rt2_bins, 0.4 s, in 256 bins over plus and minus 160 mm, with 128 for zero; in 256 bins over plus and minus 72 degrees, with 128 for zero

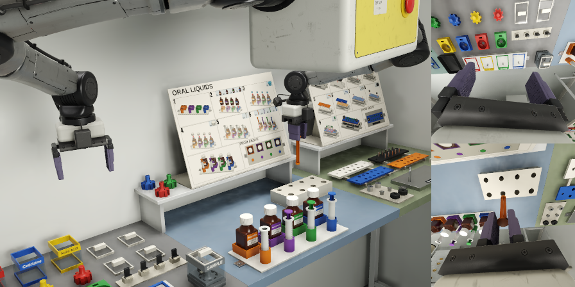R 375 -492 1070, 1 0 -100, -13 -99 0, 19. L 472 230 1159, 0 0 -100, -47 -88 0, 94. Base. Camera -389 795 1486, 63 -73 -28, -77 -64 -5

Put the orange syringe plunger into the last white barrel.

0 103 199 138 128 128 138 254 128 128 128 128 128 128 0 128 128 128
